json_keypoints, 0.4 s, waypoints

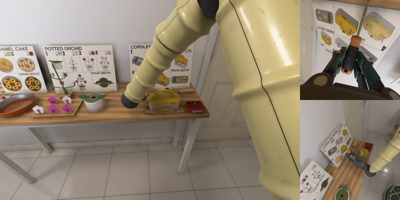R 810 135 167, 99 -16 3, 16 99 1, 33. Camera 136 13 515, 78 12 -61, 16 -99 0
{"arm": {"points": [692.0, 154.9, 163.0, 806.1, 109.4, 166.9, 814.6, 161.3, 167.3]}}

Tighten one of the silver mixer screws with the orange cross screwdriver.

{"arm": {"points": [692.4, 154.9, 156.9, 806.5, 110.1, 160.6, 814.8, 159.8, 161.1]}}
